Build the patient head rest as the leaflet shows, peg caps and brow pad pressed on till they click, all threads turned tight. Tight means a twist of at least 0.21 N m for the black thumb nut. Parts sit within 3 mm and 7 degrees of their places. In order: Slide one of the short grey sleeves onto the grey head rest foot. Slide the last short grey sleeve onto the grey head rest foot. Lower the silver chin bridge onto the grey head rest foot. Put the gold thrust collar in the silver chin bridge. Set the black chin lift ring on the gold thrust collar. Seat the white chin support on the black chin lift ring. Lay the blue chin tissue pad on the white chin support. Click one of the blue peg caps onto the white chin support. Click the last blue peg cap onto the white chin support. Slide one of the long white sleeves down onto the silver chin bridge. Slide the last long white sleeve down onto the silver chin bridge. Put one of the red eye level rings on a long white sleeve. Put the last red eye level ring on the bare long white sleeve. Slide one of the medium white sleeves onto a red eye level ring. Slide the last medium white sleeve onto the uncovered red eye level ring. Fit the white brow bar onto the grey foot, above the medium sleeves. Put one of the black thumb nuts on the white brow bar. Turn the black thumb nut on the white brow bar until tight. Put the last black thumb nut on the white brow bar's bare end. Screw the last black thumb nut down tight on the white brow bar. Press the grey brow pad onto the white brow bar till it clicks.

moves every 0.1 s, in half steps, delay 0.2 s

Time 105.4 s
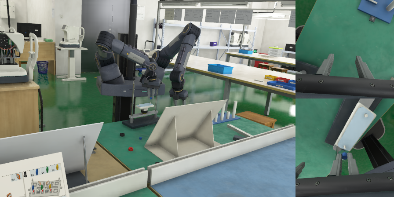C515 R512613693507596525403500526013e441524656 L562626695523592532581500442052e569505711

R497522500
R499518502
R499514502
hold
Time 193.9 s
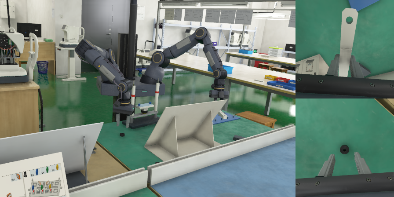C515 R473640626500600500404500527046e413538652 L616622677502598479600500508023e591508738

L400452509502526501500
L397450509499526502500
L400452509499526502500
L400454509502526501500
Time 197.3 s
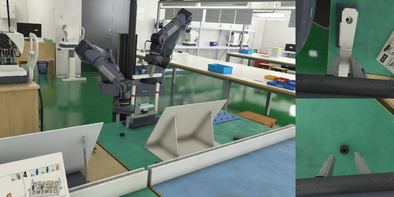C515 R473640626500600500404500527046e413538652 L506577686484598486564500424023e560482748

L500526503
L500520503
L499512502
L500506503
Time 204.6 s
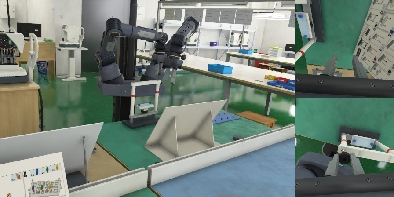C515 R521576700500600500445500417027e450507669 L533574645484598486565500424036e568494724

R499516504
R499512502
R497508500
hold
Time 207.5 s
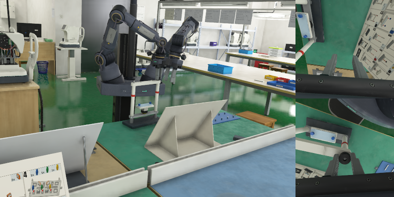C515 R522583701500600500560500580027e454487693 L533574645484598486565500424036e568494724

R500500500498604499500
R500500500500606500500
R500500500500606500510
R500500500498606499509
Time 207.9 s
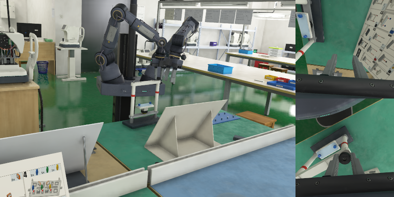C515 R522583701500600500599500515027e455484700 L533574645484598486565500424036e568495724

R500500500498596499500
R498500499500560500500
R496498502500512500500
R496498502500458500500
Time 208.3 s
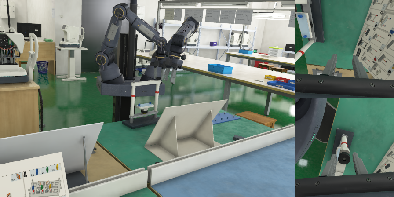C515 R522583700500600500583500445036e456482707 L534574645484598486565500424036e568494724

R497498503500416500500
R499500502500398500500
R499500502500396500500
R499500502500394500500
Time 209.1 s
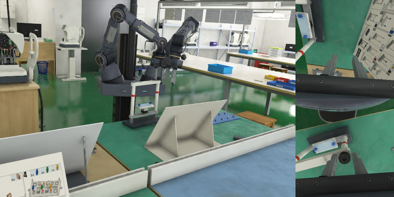C515 R522583701500600500582500557036e454485698 L534574645484598486565500424036e568494724

R499500502500396500500
R497500503500396500500
R499498502500396500500
R499498502500394500500e497524462
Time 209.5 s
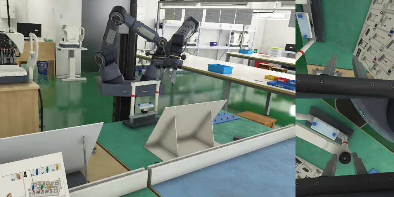C515 R522583700500600500517500598036e453489690 L533574645484598486565500424036e568494724

R499500502500394500500
R499500502498394499500
R497500503498396499500
R497498503500394500500
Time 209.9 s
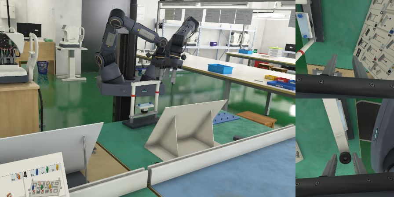C515 R522583700500600500442500581036e452493683 L533574645484598486565500424036e568494724

R496500502499396502500e501532464
R499500502498394499500
R499500502500396500500
R499498502500394500500
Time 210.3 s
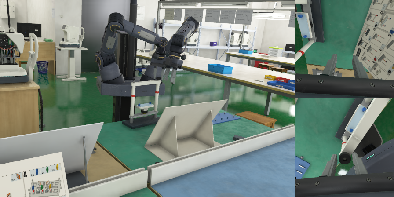C515 R522583701500600500401500515036e452499676 L533574645484598486565500424036e568494724

R499498502500396500500
R499500502500396500500e503536471
R499500502500394500500
R497500503498394499500
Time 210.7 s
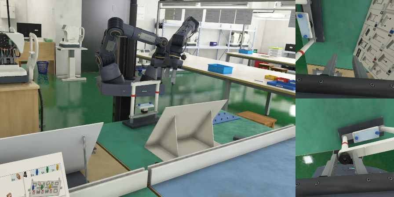C515 R522583700500600500420500440036e452506670 L533574645484598486565500424036e568494724

R497498503498394499500e505536475
R497498500500394500500
R497500500500402500500
R499500502500440500500
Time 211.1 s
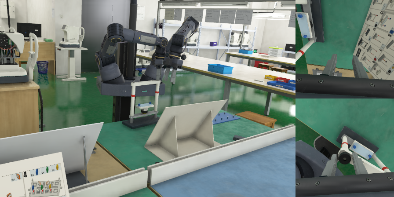C515 R522583701500600500489500401036e453513665 L533574645484598486565500424036e568494724

hold
hold
R497500503500500500464
hold
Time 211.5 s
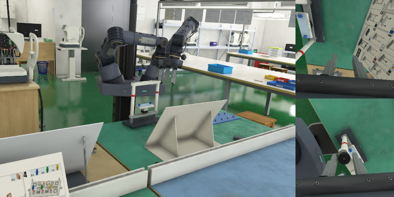C515 R522583700500600500525500403036e454518662 L533574645484598486565500424036e568494724

R499500502
R499500502
hold
hold
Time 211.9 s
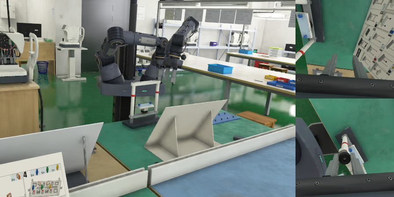C515 R522583701500600500525500403026e454518662 L533574645484598486565500424036e568494724

R499500502498544499500e498492506
R499500502498590499500
R499500502500606500500
R499500502500606500500
R499500502500606500500e496468520
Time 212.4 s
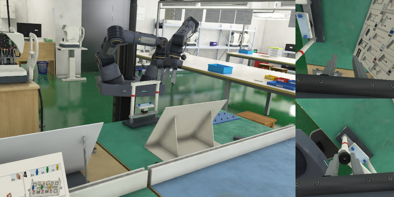C515 R522583701500600500493500400026e454515664 L533574645484598486565500424036e568495724

R499500502500604500500
R499500502500604500500
R499500502500606500500
R499500502500606500500e498474524
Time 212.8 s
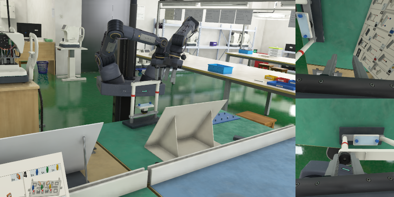C515 R522583701500600500424500436026e453507669 L533574645484598486565500424036e568494724

R499500502500606500500
R499500502500606500500
R499500502500604500500
R499500502500604500500
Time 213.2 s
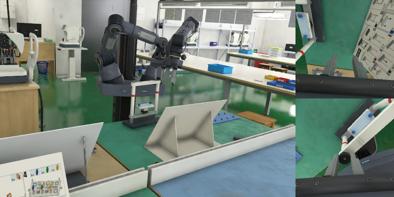C515 R522583701500600500401500510026e452501675 L533574645484598486565500424036e568495724

R499500502500606500500e501478527
R499500502500606500500
R499500502500608500500
R499500502500606500500
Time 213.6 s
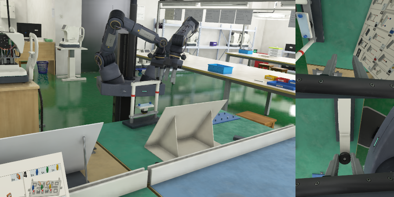C515 R522583701500600500437500578026e452495682 L533574645484598486565500424036e568494724

R499498502500604500500
R500498500500604500500
R500498500500604500500
R499498502498604499500e503486525
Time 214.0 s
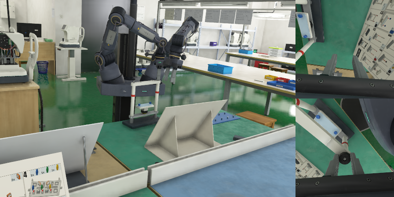C515 R522583701500600500513500599026e453489689 L533574645484598486565500424036e568495724

R499498502498606499500
R500498500501606498500
R500498500501606498500
R500498500500606500500
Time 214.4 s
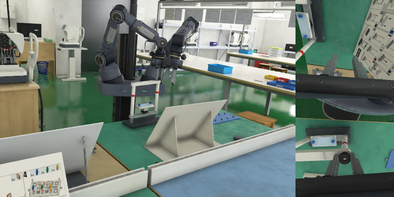C515 R522583701500600500580500561026e454486696 L533574645484598486565500424036e568494724

R500498500498604499510
R499498502498604499500
R500498500498596499500
R500498500500562500500
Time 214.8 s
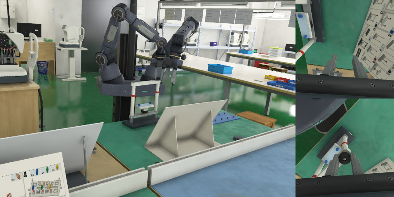C515 R522583701500600500599500485026e456483703 L533574645484598486565500424036e568495724

R500498500500514500500
R496500502498458499500
R496500502498414499500
R496498502500398500500
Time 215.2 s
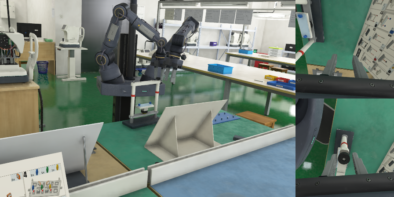C515 R522583700500600500582501443036e457482708 L534574645484598486565500424036e568495724

R499498502500396500500e492514460
R499500502500396500500
R499500502500396500500
R497500503500398500500
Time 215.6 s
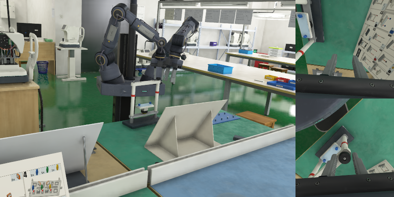C515 R522583700500600500599500511036e455484701 L534574645484598486565500424036e568495724

R497498503500394500500
R499498502500394500500
R499500502498396499500
R499500502498396499500e496520463
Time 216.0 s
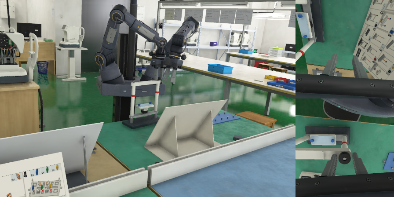C515 R522583701500600500562500579036e453487694 L534574645484598486565500424036e568495724

R496500502499394502500
R497498500499396502500
R499500502500394500500
R499500502500396500500
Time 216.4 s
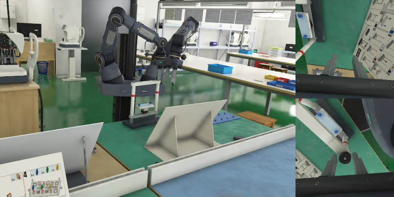C515 R522583700500600500487500599036e453491686 L533574645484598486565500424036e568494724

R497500503500394500500e499530463
R499498502500394500500
R497498500498394499500
R497500503498394499500
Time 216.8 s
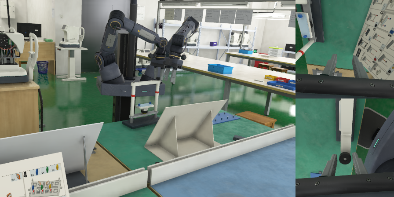C515 R522583701500600500420500560036e452496679 L533574645484598486565500424036e568494724

R497500503500394500500
R499500502500396500500e504536467
R499498502500398500500
R499500502500394500500
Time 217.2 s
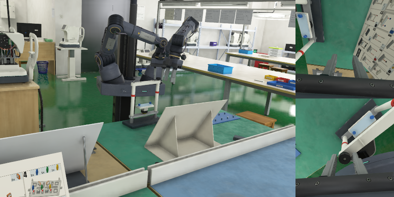C515 R522583701500600500401500484036e452502673 L533574645484598486565500424036e568494724

R499500502498394499500
R497500500498396499500e505538475
R497498503500394500500
R499498502500396500500
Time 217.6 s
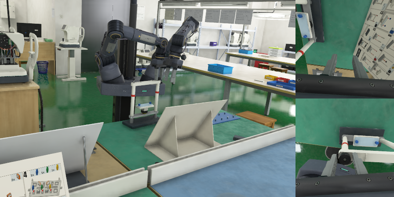C515 R522583700500600500442500419036e453510667 L533574645484598486565500424036e568494724

R499500502500404500464
R499502502500440500500e504524488
hold
hold
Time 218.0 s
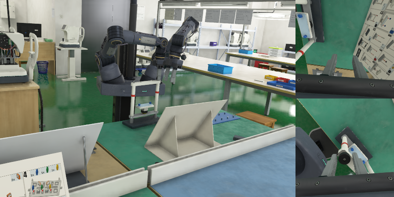C515 R522583700500600500516500401036e454517663 L533574645484598486565500424036e568494724

R497500500498500499500
hold
hold
hold
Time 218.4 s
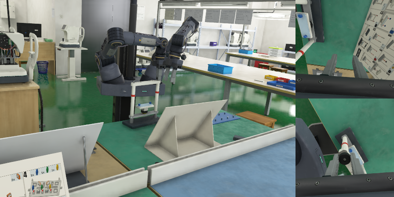C515 R522583701500600500525500403026e454518662 L533574645484598486565500424036e568494724

hold
R497500500499546502500
R497500500500592500500e496474515
R497500500500606500500
R497500500500606500500
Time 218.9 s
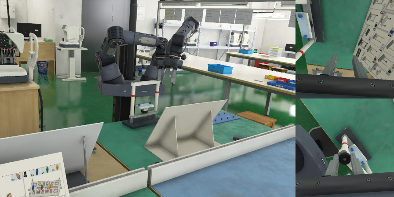C515 R522583701500600500502500400026e454517663 L533574645484598486565500424036e568494724

R499500502500608500500
R499500502500608500500e498470522
R499500502500608500500
R499500502500610500500
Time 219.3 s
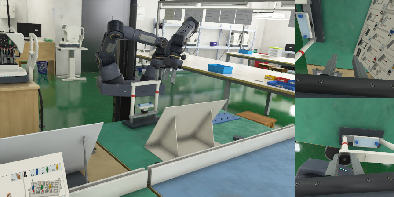C515 R522583700500600500429500430026e453509668 L533574645484598486565500424036e568494724

R499500502500610500500
R499500502500608500500
R499498502500608500500e500474526
R499498502500608500500
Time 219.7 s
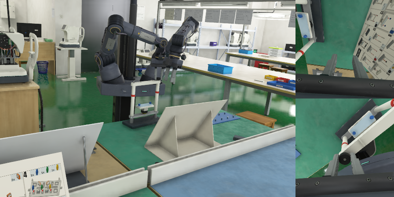C515 R522584700500600500400500504026e452502674 L533574645484598486565500424036e568494724

R499498502501606498500
R500498503501608498500
R500498503500610500500
R500498503500606500500
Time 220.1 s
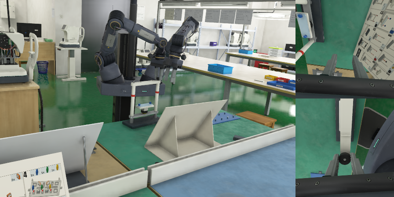C515 R522584700500600500435500576026e452496680 L533574645484598486565500424036e568494724

R502498501500606500500e503482528
R500498500500608500500
R500498500500608500500
R500498500500608500500
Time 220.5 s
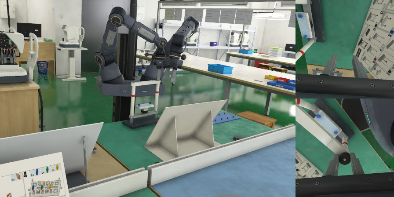C515 R522584701500600500511500599026e453490688 L533574645484598486565500424036e568494724

R500498500500608500500
R500498500500608500500
R500498500498608499500
R500498500498608499500e504488527
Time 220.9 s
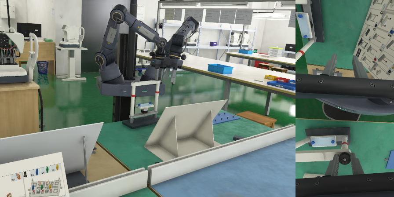C515 R522584701499600500580500560026e454486695 L533574645484598486565500424036e568495724

R500498500498610499500
R500498500498606499510
R498498499498608499500
R498498499500598500500
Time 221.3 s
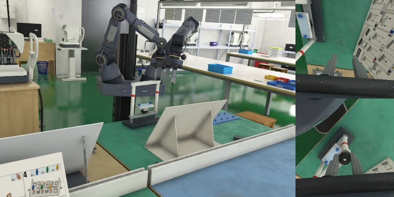C515 R522584701500600500598500482026e456484702 L533574645484598486565500424036e568494724

R498498499498564499500
R499498502498516499500
R497498503500458500500
R496498502500412500500
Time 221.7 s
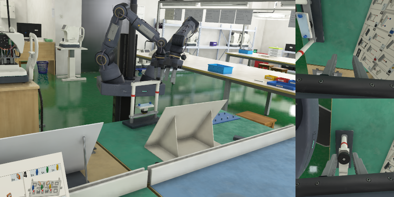C515 R522584700500600500573500431036e457482708 L534574645484598486565500424036e568494724

R497500500500394500500
R497500500500392500500
R499500502500392500500
R497500503500394500500e493516461
